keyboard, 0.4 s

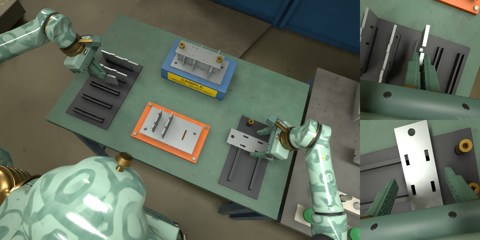R 312 804 246, -39 91 16, 39 0 92, 76. L -228 732 461, 40 91 -13, -31 0 -95, 4. Base. Camera 859, 5 92 38, 100 -5 0

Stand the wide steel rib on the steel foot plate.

L> d54 r9 s33 q16 x4
